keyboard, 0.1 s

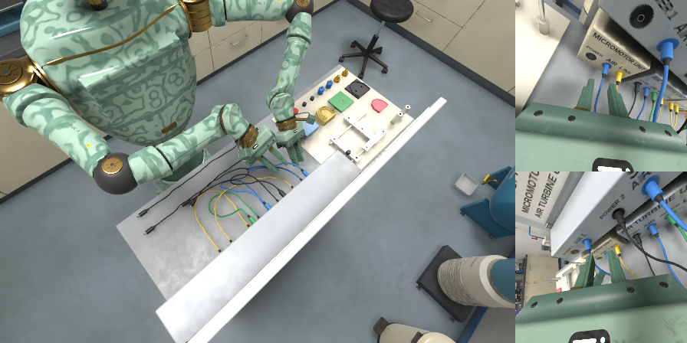R 94 665 327, 73 58 -36, -68 56 -48, 25. L 172 766 397, 36 67 -65, -62 -35 -70, 25. Base. Camera 855, 4 91 42, 100 -4 0

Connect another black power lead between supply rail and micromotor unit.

R> a22 f4 s6 e4 j2 L> a6 r5 w9 i1 q4
